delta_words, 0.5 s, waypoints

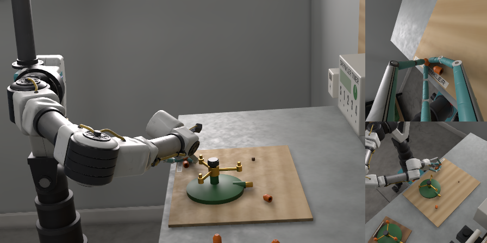R -50 694 1549, 14 64 75, -12 77 -63, 12, tips 0 -11 198, 14 6 199, -10 5 199. Base. Camera 718, -3 35 94, 100 8 0

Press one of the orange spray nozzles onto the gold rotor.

R right 5 up 57 near 18 tipnear 12 ccw 6 tipright 12 close 12t500513496i477490491m523490490 B500500500
